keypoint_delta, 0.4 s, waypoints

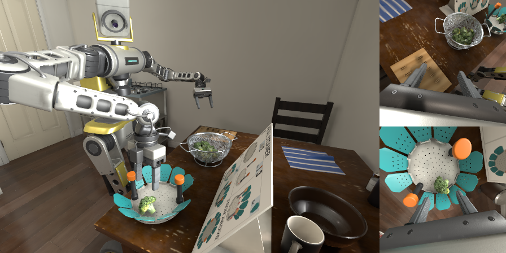R -126 348 434, -4 99 -11, 81 -3 -59, 64. L 99 281 1059, 19 76 -62, -96 0 -29, 76. Base. Camera 484, 0 37 93, 100 -1 0

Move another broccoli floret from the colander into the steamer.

R559469581522502533487502497 L500500500 B500500500
